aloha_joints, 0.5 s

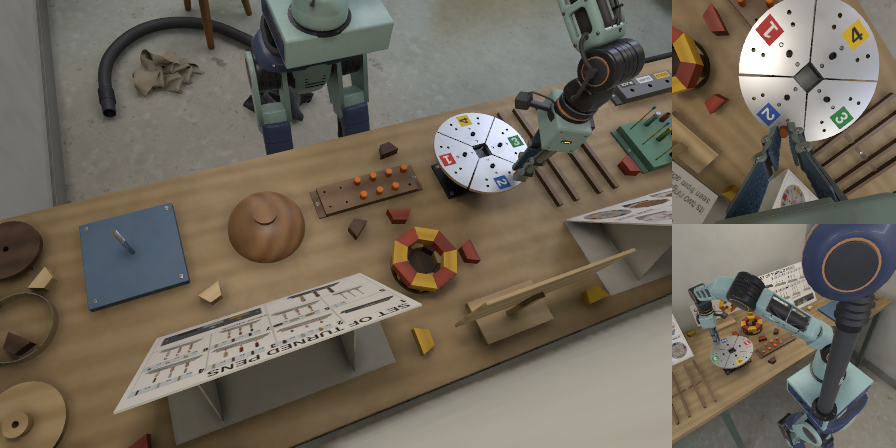R joints -54 49 -40 80 33 63 125, 536 283 953, 0 -1 -100, -89 46 0, 14. Torso joints 376. Base. Camera 855 -318 1662, -40 22 -89, 34 94 8
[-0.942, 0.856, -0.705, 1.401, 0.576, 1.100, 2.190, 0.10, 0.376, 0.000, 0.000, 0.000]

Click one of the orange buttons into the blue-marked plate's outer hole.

[-0.938, 0.865, -0.698, 1.405, 0.581, 1.087, 2.186, 0.00, 0.376, 0.000, 0.000, 0.000]
